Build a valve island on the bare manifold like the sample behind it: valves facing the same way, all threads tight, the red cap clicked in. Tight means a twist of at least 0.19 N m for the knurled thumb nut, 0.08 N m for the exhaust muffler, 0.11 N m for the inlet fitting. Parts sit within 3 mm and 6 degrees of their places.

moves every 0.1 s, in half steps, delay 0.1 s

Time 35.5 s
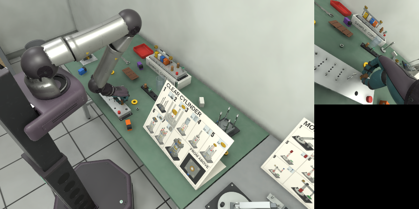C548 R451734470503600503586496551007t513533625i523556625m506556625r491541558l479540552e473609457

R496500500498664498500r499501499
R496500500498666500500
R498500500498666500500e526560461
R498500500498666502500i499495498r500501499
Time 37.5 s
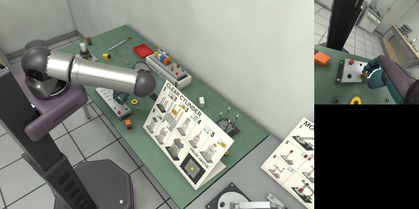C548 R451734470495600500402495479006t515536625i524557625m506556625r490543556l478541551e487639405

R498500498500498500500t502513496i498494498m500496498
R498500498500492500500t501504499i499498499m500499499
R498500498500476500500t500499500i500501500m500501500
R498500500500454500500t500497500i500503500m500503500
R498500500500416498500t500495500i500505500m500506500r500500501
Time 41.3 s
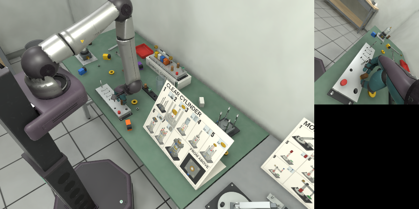C548 R450734470498600503434496575022t515528624i524565625m507565625r490541566l479539560e465598465

R500498498500504500500t500503500i500495500m500495500
Rt500503500i500495500m500495500
R500500500500506500500t500503500i500495500m500495500
R500500498500522500500t500501500i499495500m499500500
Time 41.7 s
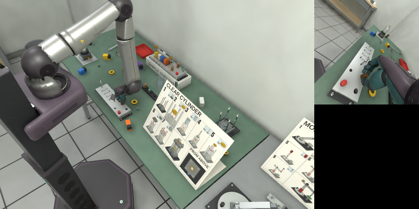C548 R450734470498600503436496577011t515532624i524558626m507559626r490541566l479539560e465598464

R500500498500544500500t500502499i499498499m500498499
R500500498500576500500t501509497i499497498m500495497r500500498l500500498e537502454
R498500500502604500500t501512496i499495497m500493497r500500497
R498498500500626500500m499494498l501500497
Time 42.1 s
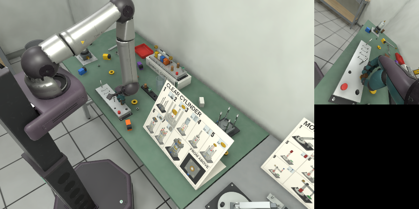C548 R450734470498600504458496591008t515533624i524556625m507557625r490541565l479539558e469598459

R496498498500638500500t502513496m499495498r500500497
R498498498498646498500t503516496i499495499m499495498r500500497l501500498
R498498496498650498500t503518494m500495497l500500498
R498500496498654498500r500500497l500500498
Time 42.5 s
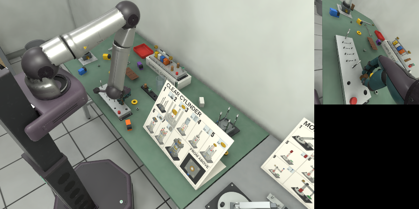C548 R450734471500600505520496598008t514532624i524555624m506556625r490540561l479539556e472601457

R498500496498656498500l500500498
R498500498498660498500r500501497l500501498
R498500498498660498500l500501498e506552501
R498500498498662498500t504517495m499494497l500501498
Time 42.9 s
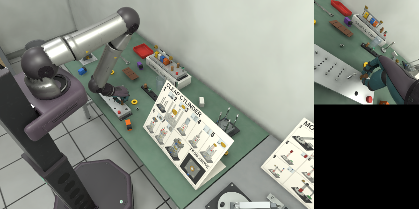C548 R451734470503600502590496543007t513533624i524555625m506556625r490541558l479540553e471611460

R498498498498662498500r499501499
R498500500498664500500e525558467
R498500500498664500500
R498500500498664500500t504516494i498494497r500501499l500501499
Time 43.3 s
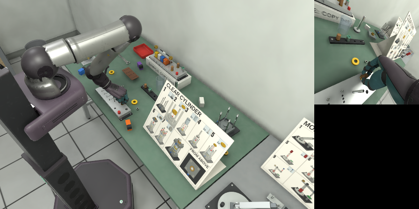C548 R450734470504600498591496459007t514534624i524555625m505556625r490542557l478541551e475619456

R500500500500664500500e535558436
R500500500500664500500
R500498500500664502500
R502498500500664502500e539548399
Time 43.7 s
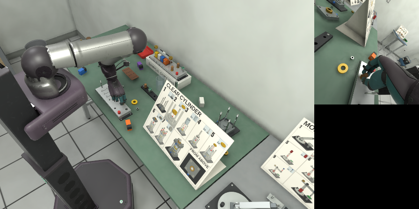C548 R450734470501600496527496404006t515535623i524557625m505556624r490543556l478542551e480627445

R502498498500662502500
R502500498500662502500
R502500498500662502500e530536354
R502498498500652502500
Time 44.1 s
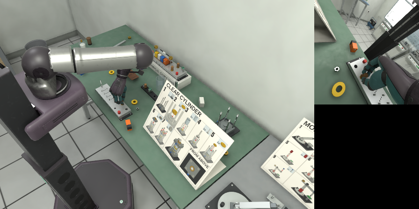C548 R450734470497600497444496417006t515535623i524557625m505556624r490543556l478542551e486633427

R502498498500632502500
R500498498500602500500
R500498498500562500500
R500498498500532500500
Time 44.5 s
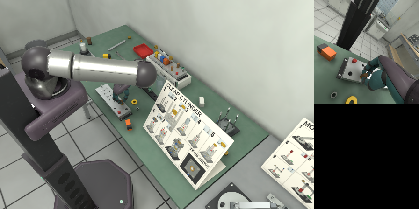C548 R451734470496600499406496466006t515535623i524557625m505556624r490543556l478542551e488635411

Rt502510497i498494498m501497499r500501500
hold
hold
hold
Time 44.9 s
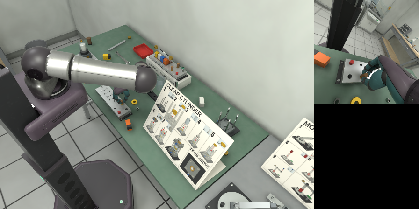C548 R451734470496600500402496480007t515534624i524557625m506557625r490543556l478542551e488636407

R498500500500498500500t501506498i499496499m500498499
R498500500500492500500t500501500i500499500m500499500
R498500500500476500500t500498500i500502500m500502500
R498500500500454500500t500496500i500504500m500504500
R498500500500416498500t500493500i500508500m500509500r500499502l500499501e495494583
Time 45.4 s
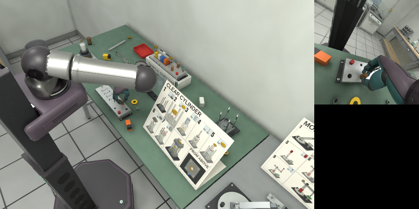C548 R451734470495600500405495470012t515532624i524560625m506559625r490543556l478542551e488635410

R498498500500384498500i500508500m500508500r500498503l500499503
R498498500500358500500t500498500i500505500m500505500r500498507l501498506
R498498500500346500500i500501500m500501500r500500504l500499504
R498498500500342500500r500499503l500500502
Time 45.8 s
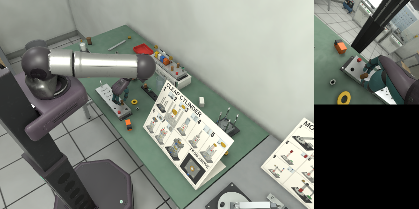C548 R451735470497600498435496424024t515527624i524567625m506567625r490541561l478540555e487634423

R496498500500340498500r500500502l500500502
R498498500498340498500t500500501e460460609
R496498500498340498500r500500502
R498498498498340498500r500500502l501500502
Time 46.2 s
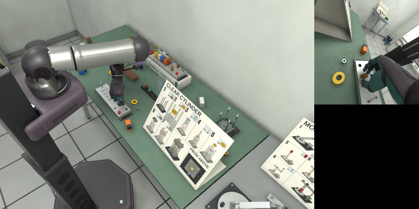C548 R450735470499600497514497401023t515528624i524566625m506566625r490541564l478540557e482628442

R498496498500340498500e462446573
R496498498500340498500r500499501
R496496498500340500500r500499501l500499501e469448548
R496498496500340500500
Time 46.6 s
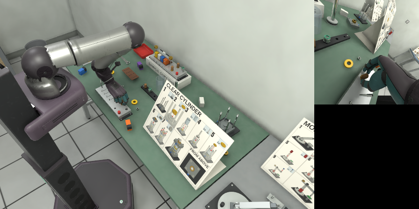C548 R451735470504600498589496455023t515528625i524566625m506566625r490540566l479539559e474618456

R495498494500340500500
R495498494500340500500e480448522
R495498494500340500500
R495498492500344500500
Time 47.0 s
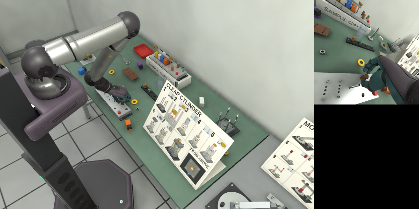C548 R451735471505600501596495528023t515528625i524566625m506566625r490540566l479539560e471612460

R495498490500346502500e504454483
R495498490500348502500
R497498490500352502500
R499498490500354500500
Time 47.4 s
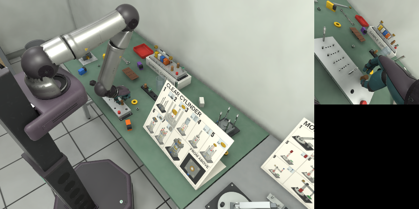C548 R450734471502600504535495593023t515528625i524566625m506566625r490540566l479539560e471603459

R503500488500354498500e481464512
R505500489500364498500e467476532
R507500489498384500500
R505500491496416500500
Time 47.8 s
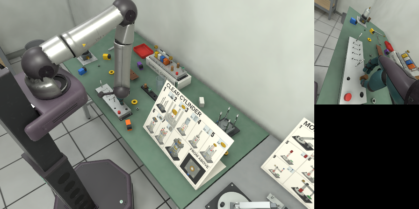C548 R450734471499600505464495593024t515527625i524566625m506566625r490540566l479539560e468599461

R505500491496450500500
hold
hold
hold
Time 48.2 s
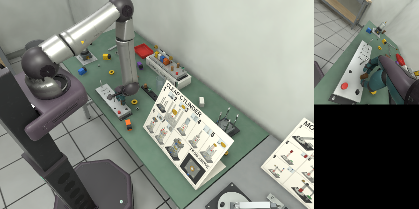C548 R450734470498600503444496583024t515527625i524566625m506566625r490540566l479539560e466598463

hold
hold
R500500500500502500500t500506499i500495500m500496500
R500498500500504500500
Rt500506500i500495500m500495500
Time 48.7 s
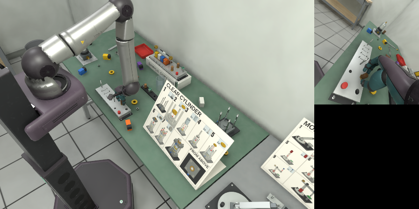C548 R451734470498600503445496583018t515530624i524564625m506564625r490540566l479539560e465598464

R498498498502504500500i500495500m500495500
Rt500499500i500495500m500495500
R498500498502506500500i500494500m500495500
R500500498500522500500i500494500m500495500
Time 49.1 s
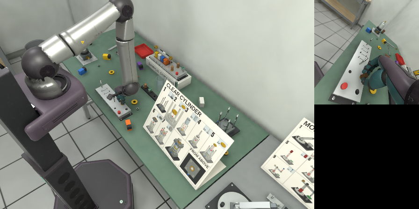C548 R451734470498600504446496584011t515533625i524559626m506559625r490540566l479539560e466598463

R500500498500544500500t501508498i499498499m500499499
R498500498500578500500t502518495i498495497m500496497r500500497l501501498
R498500498500608500500t503525491i497491495m499492495e522516480
R498498500500630500500t503525491i498489496m499490495r500500497l501500497
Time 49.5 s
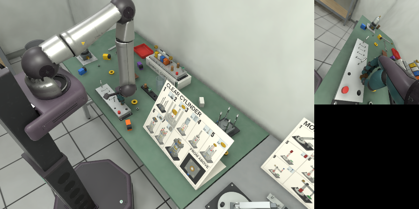C548 R450734470499600504470496595008t514534624i524556625m506557625r490540565l479539559e469599460

R498498500500642500500t504525491i498490496r500500497l500500497
R498498500500648498500r500500497
R500498500498652498500r500500497l500500498
R500498498498652498500t506525490r500500497l500501498
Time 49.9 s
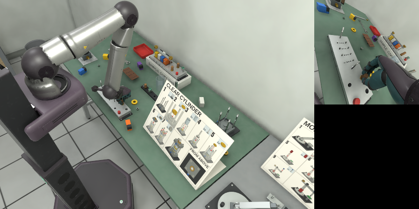C548 R450734470501600504542496590006t513533624i523555625m506556624r490540561l479540555e470605460

R498498498498654498500
R498498498498654498500r500501498l500501498e499542508
R498498498498656498500
R498498500500656498500e520544482
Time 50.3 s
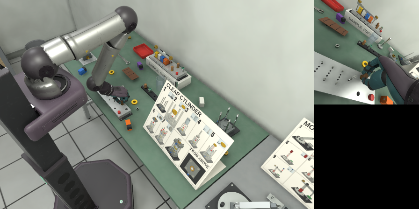C548 R450735470503600501591496541006t514534624i523555625m506556624r490540558l479541553e469609462

R498498500500656500500i498490496r499501499l500501498
R498498500500656500500
R498498500500656500500e535552452
R500498500500656500500r500501499
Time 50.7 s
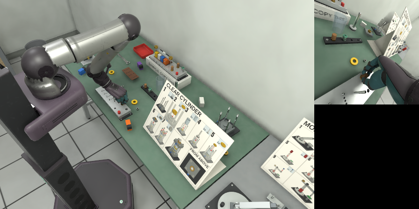C548 R450735470504600498592496461006t514535624i524556625m506556625r490541557l478542551e472616459

R500500500500656502500
R500498500500656502500
R502498500500656502500
R502498500500656502500e542542403
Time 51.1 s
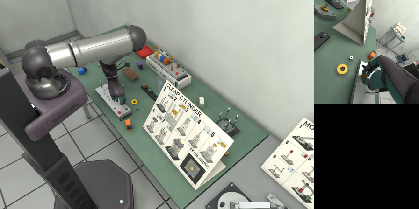C548 R450735470501600496523496403006t514535624i524556625m506556625r490542556l478542551e480625447

R502498500500654502500
R502498500500642502500
R500498498500628502500e528532392
R500498498500610500500
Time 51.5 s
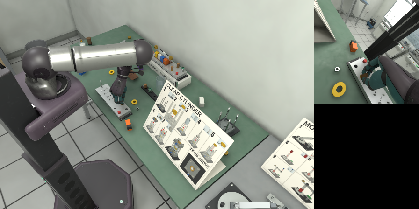C548 R451735470497600497446496416005t511536623i524555625m506557625r490542556l478542551e486630430

R498498498500598500500t509522492m500489495r500501499
R498498500500582500500
R498498500500570502500t513522492m499487494
R498498500500548502500
